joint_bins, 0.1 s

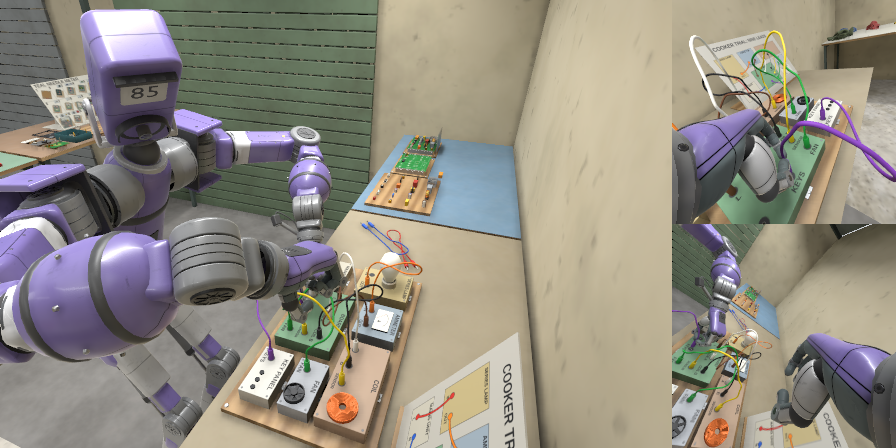R joints 128 56 -81 82 129 -65 -53, 578 -193 318, 22 24 -95, 24 93 29, 13, tips 17 27 106, 17 67 107, 6 44 75, -10 40 66. L joints 108 57 -100 124 67 -35 40, 426 53 72, -18 -29 -94, -77 64 -5, 0, tips 18 -36 106, 19 -53 109, 7 -44 63, -10 -42 56. Torso joints 402. Base. Camera 744 -580 694, -30 81 -50, 94 35 1

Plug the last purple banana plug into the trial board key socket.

128 128 128 128 128 128 128 35 128 128 128 128 128 128 128 128 128 128 128 128 127 128 128 128 126 128 129 1 128 128 128 128 128 128 128 128 128 128 128 128 128 128 128 128
